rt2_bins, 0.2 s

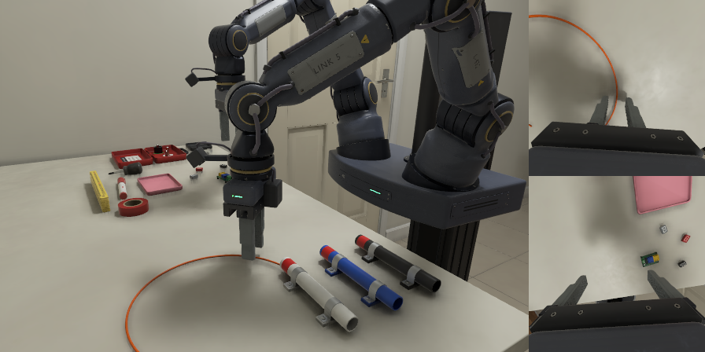R 508 -77 132, 0 0 -100, 0 -100 0, 110. L 579 240 27, 0 0 -100, -66 -75 0, 30. Camera 751 702 305, -37 -88 -31, -92 39 -1

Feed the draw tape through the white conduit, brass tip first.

0 128 128 128 128 128 128 0 138 120 127 128 128 154 185
